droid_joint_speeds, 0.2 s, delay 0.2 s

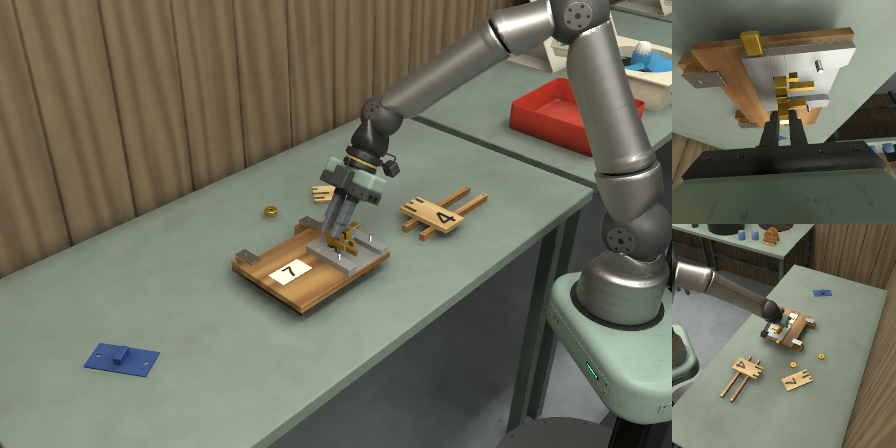R joints 58 22 33 111 33 38 94, 543 -162 908, 48 33 -82, -56 83 0, 13. Torso joints 396. Base. Camera 764 920 1641, -17 -82 -55, -98 21 0

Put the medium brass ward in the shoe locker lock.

[0.00, 0.03, 0.00, 0.02, 0.01, -0.04, -0.03, 1.00, 0.000, 0.000, 0.000, 0.00]
